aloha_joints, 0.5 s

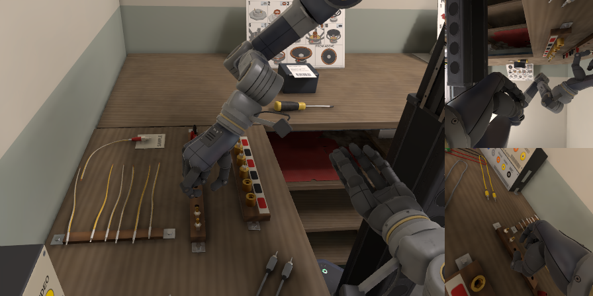R joints 23 44 -92 106 12 -76 54, 412 52 54, 6 3 -100, 89 45 7, 11, tips 17 28 106, 17 66 108, 6 43 74, -10 41 66, -21 39 60. L joints -44 -55 52 113 129 -95 112, 210 149 193, 34 -82 46, 48 57 66, 0, tips 15 -41 123, 21 -51 125, 4 -49 124, -12 -51 122, -27 -53 109. Torso joints 632. Base. Camera 466 542 493, -14 -82 -56, -99 15 3
[-0.767, -0.959, 0.902, 1.973, 2.243, -1.654, 1.950, 0.00, 0.015, -0.041, 0.123, 0.021, -0.051, 0.125, 0.004, -0.049, 0.124, -0.012, -0.051, 0.122, -0.027, -0.053, 0.109, 0.395, 0.760, -1.598, 1.848, 0.202, -1.319, 0.943, 0.12, 0.017, 0.028, 0.106, 0.017, 0.066, 0.108, 0.006, 0.043, 0.074, -0.010, 0.041, 0.066, -0.021, 0.039, 0.060, 0.632, 0.000, 0.000, 0.000]

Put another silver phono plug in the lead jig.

[-0.766, -0.961, 0.903, 1.975, 2.244, -1.655, 1.950, 0.00, 0.015, -0.043, 0.123, 0.021, -0.049, 0.125, 0.005, -0.049, 0.124, -0.012, -0.051, 0.122, -0.027, -0.053, 0.109, 0.287, 0.783, -1.528, 1.726, 0.213, -1.264, 0.949, 0.12, 0.017, 0.028, 0.106, 0.017, 0.066, 0.108, 0.006, 0.043, 0.074, -0.010, 0.041, 0.065, -0.021, 0.039, 0.060, 0.632, 0.000, 0.000, 0.000]
